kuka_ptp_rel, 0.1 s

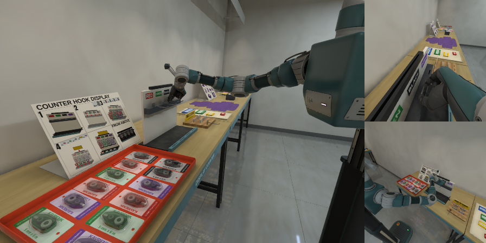R joints 61 51 -50 82 18 -98 130, 657 -462 223, 56 -17 -81, -27 -96 2, 10, tips 15 29 124, 15 62 126, 7 45 62, -10 42 56, -22 42 51. Torso joints 712. Base. Camera 400 586 400, 16 -94 -28, -98 -18 2

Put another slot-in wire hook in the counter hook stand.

GRIP(0.0)
SET_thumb({thumb_x -0.5, thumb_y -4.4, thumb_z 1.9})
SET_index({index_x -0.5, index_y 3.5, index_z 2.1})
